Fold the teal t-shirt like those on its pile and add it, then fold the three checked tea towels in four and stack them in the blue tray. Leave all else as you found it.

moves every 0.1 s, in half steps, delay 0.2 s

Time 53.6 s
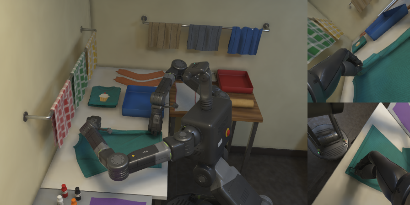C533 R519797626503590543492544410000t514539625i521552626m502553626r488547622l473549610e548730697 L432790617495591542492542409000t515455624i523446627m503452626r488453622l473451609e473756511

R503512496 L499532471504504499500
R502508498 L500528478
R502508498500498500500 L501522482502502498500
L504512491
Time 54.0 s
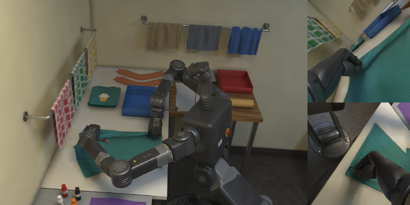C533 R519800625503588547494547412000t514539625i521552626m502553626r488547622l473549610e545730694 L432798610497589546490546412000t515455624i523446627m503452626r488453622l473451609e476761506

hold
hold
L502498500
hold
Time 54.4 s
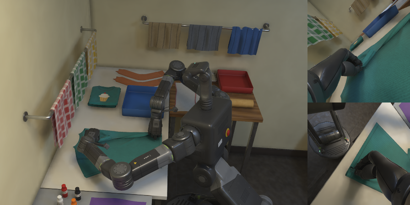C533 R519801625502588547495547412000t514539625i521552626m502553626r488547622l473549610e545730694 L432801607498588547489547412000t515455624i523446627m503452626r488453622l473451609e477763505

hold
hold
R506498503 L504498503
hold
hold
Lt506463477
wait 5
R503496496496500499500t505538479i498480490m502491495r500503500l499503500 L503494496496500501500t505469482i496522490m502509494r500497500l499497501
R501494492494500501500t503515492i499499498m502503498r499511501l497512501 L501492492492500500500t502492494i498502498m501493499r499489501l498489502
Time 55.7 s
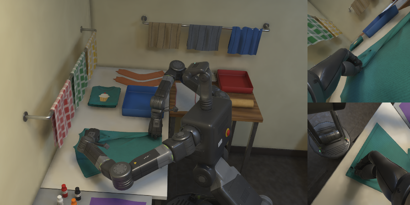C533 R519801625503588547495547412000t514539625i521552626m502553626r488547622l473549610e545730694 L432801607498588547489547412000t514454624i523445627m503452626r488453622l473451609e477763505

R502492488490500500500t501489498i500515499m501512499r499522501l498521501 L502492490489500502500t501518501i499487499m501483500r499479501l499478501
R502494488488500500500t501481499i500518500m501517500r500522500l500521500 L502492490489500502500t500526502i499483500m501479501r500480500l500476500
R502494490486500501500t500476501i500520499m501518501r501516499l501513499 L502494490487500502500t501530502i498481498m502483499r501488499l501484499
R501496494486502501500t500485501i500511500m501511501r501508499l502507499 L502494490484500501500t500516501i499490499m501489499r501491499l501492499
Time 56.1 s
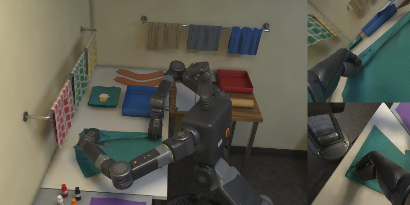C533 R519801623503591542495542409006t515539623i521559625m504560624r487562623l470563611e545731695 L432801606497591542489542410004t515459623i522440626m503441626r487439623l471437611e477762505

R501498494486500501500t500495500m500504500l501505499 L503494493484500501500t500504500i499497499
R501498494484500501500i500499500 L503494494484500501500
R501496492483500503500t500501500i500499500 L501496492484500501500t500498500
R503498494486500501500m500499500 L501496494484500501500
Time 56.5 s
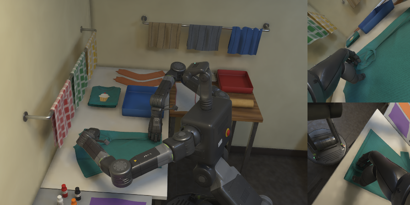C533 R519800621502594533494533406040t515519624i521574625m504574625r488574622l472575609e547735698 L432800603497594533489532406040t515481625i521426625m504427625r488427622l472424609e476759505

R503498496490500500500 L503496496
hold
R502498500
hold
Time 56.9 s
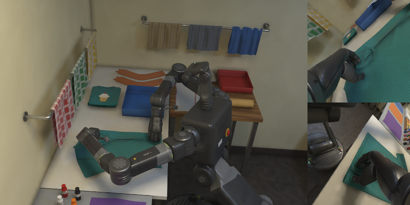C533 R519800620502597525494525403038t515520624i521573625m504573625r488574622l472576609e550738701 L432800602497597525489524404039t515480625i521426625m504427625r488426622l472424609e475757507

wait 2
R504500501496500501500 L504498501494498501500e497490504
R504500501489500502500 L508500500490498500500e495486507
R502502500486500501500 L512500500484498499500
R502502498482500501500 L514502499482500499500
